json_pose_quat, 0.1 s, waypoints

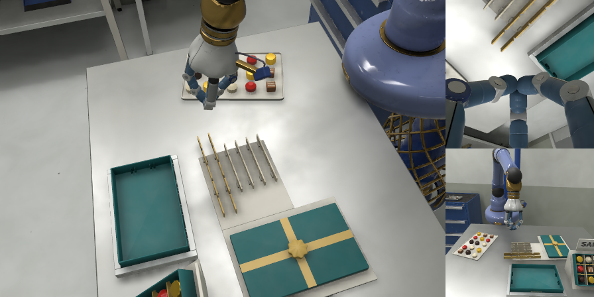R 583 220 1085, 22 2 -98, 87 44 20, 0, tips 0 -11 142, 6 2 141, -6 2 141. Camera 581 743 1657, -2 -58 -82, -99 12 -6
{"arm": {"position": [0.583, 0.220, 1.085], "rotation": [0.087, 0.523, 0.845, 0.066], "gripper": 0.000, "thumb": [0.000, -0.011, 0.142], "index": [0.006, 0.002, 0.141], "middle": [-0.006, 0.002, 0.141]}}

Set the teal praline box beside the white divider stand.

{"arm": {"position": [0.620, 0.276, 1.055], "rotation": [0.096, 0.585, 0.801, 0.086], "gripper": 0.020, "thumb": [0.000, -0.018, 0.146], "index": [0.016, 0.009, 0.147], "middle": [-0.016, 0.009, 0.147]}}
